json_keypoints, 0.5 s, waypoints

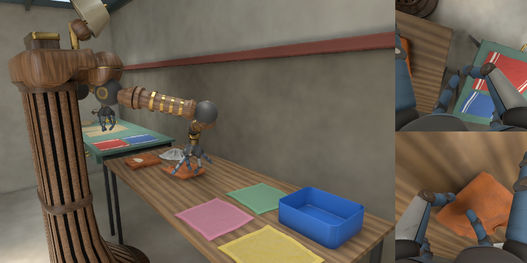R 591 -180 52, 1 13 -99, 7 99 13, 41, tips 0 -31 179, 145 0 159, 0 30 178, -146 0 158. L 382 639 239, 0 0 -100, -83 56 0, 16, tips 0 18 179, 146 0 157, 0 -18 179, -146 0 158. Base. Camera -379 -1419 649, 62 75 -22, 77 -64 -4
{"right": {"points": [589.9, -195.4, 170.8, 588.7, -210.5, 47.8, 592.8, -149.7, 55.7], "thumb": [0.0, -30.7, 179.0], "index": [144.8, -0.1, 158.7], "middle": [0.0, 30.3, 178.5], "ring": [-146.1, 0.0, 157.6]}, "left": {"points": [382.0, 639.0, 359.1, 367.5, 648.6, 239.0, 397.3, 628.6, 239.2], "thumb": [0.0, 17.7, 178.8], "index": [146.4, 0.0, 157.2], "middle": [0.0, -17.8, 178.9], "ring": [-146.0, 0.0, 157.5]}, "base": [0.0, 0.0, 0.000]}

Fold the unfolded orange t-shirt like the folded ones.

{"right": {"points": [589.7, -194.5, 143.2, 588.2, -210.9, 20.4, 592.2, -149.6, 27.7], "thumb": [0.0, -30.8, 179.0], "index": [146.5, -0.1, 157.6], "middle": [0.0, 30.7, 178.6], "ring": [-146.4, 0.0, 157.4]}, "left": {"points": [382.0, 639.2, 359.0, 367.5, 648.7, 238.9, 397.3, 628.8, 239.1], "thumb": [0.0, 17.9, 178.9], "index": [146.5, 0.0, 157.4], "middle": [0.0, -17.7, 179.2], "ring": [-146.1, 0.0, 157.3]}}
